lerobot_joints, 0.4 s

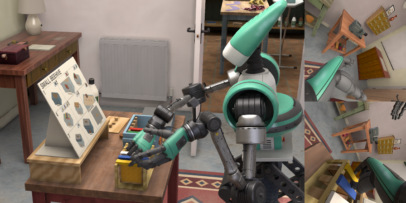R joints 75 -4 -81 84 39 -53 -16, 479 263 113, 60 6 -80, -9 100 1, 10, tips 14 30 124, 15 66 126, 6 44 74, -10 41 66, -21 39 60. L joints 1 24 65 143 37 -88 108, 356 538 334, 98 -5 -17, 2 -92 39, 96, tips 15 12 123, 21 -106 124, 4 -106 125, -13 -107 122, -28 -104 102. Torso joints 222. Base. Camera -2 1733 952, 25 -90 -36, -96 -26 0
{"right_j1.pos": 75.3, "right_j2.pos": -3.7, "right_j3.pos": -81.0, "right_j4.pos": 83.6, "right_j5.pos": 38.9, "right_j6.pos": -52.9, "right_j7.pos": -16.2, "right_grip.pos": 10, "right_thumb_x.pos": 13.7, "right_thumb_y.pos": 30.0, "right_thumb_z.pos": 123.9, "right_index_x.pos": 14.8, "right_index_y.pos": 66.2, "right_index_z.pos": 125.8, "right_middle_x.pos": 6.2, "right_middle_y.pos": 43.7, "right_middle_z.pos": 74.0, "right_ring_x.pos": -9.7, "right_ring_y.pos": 40.5, "right_ring_z.pos": 65.7, "right_little_x.pos": -21.4, "right_little_y.pos": 38.7, "right_little_z.pos": 60.0, "left_j1.pos": 0.6, "left_j2.pos": 24.4, "left_j3.pos": 65.3, "left_j4.pos": 143.4, "left_j5.pos": 36.5, "left_j6.pos": -87.8, "left_j7.pos": 107.5, "left_grip.pos": 100, "left_thumb_x.pos": 15.0, "left_thumb_y.pos": 12.0, "left_thumb_z.pos": 123.1, "left_index_x.pos": 21.1, "left_index_y.pos": -105.7, "left_index_z.pos": 124.2, "left_middle_x.pos": 4.0, "left_middle_y.pos": -106.2, "left_middle_z.pos": 125.3, "left_ring_x.pos": -12.6, "left_ring_y.pos": -106.9, "left_ring_z.pos": 121.5, "left_little_x.pos": -28.1, "left_little_y.pos": -104.4, "left_little_z.pos": 102.2, "t1.pos": 222.4, "forward.pos": 0.0, "left.pos": 0.0, "turn_left.pos": 0.0}

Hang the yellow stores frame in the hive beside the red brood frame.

{"right_j1.pos": 75.3, "right_j2.pos": -3.6, "right_j3.pos": -81.0, "right_j4.pos": 83.6, "right_j5.pos": 38.9, "right_j6.pos": -52.8, "right_j7.pos": -16.2, "right_grip.pos": 0, "right_thumb_x.pos": 15.3, "right_thumb_y.pos": 38.9, "right_thumb_z.pos": 122.3, "right_index_x.pos": 16.4, "right_index_y.pos": 53.7, "right_index_z.pos": 123.7, "right_middle_x.pos": 6.1, "right_middle_y.pos": 43.8, "right_middle_z.pos": 72.1, "right_ring_x.pos": -9.7, "right_ring_y.pos": 40.5, "right_ring_z.pos": 63.7, "right_little_x.pos": -20.9, "right_little_y.pos": 38.7, "right_little_z.pos": 58.0, "left_j1.pos": 0.6, "left_j2.pos": 24.5, "left_j3.pos": 65.2, "left_j4.pos": 143.4, "left_j5.pos": 36.5, "left_j6.pos": -87.8, "left_j7.pos": 107.5, "left_grip.pos": 100, "left_thumb_x.pos": 15.0, "left_thumb_y.pos": 12.0, "left_thumb_z.pos": 123.1, "left_index_x.pos": 21.1, "left_index_y.pos": -105.6, "left_index_z.pos": 124.2, "left_middle_x.pos": 4.0, "left_middle_y.pos": -106.2, "left_middle_z.pos": 125.3, "left_ring_x.pos": -12.6, "left_ring_y.pos": -106.9, "left_ring_z.pos": 121.5, "left_little_x.pos": -28.1, "left_little_y.pos": -104.4, "left_little_z.pos": 102.2, "t1.pos": 222.4, "forward.pos": 0.1, "left.pos": -0.1, "turn_left.pos": 0.0}
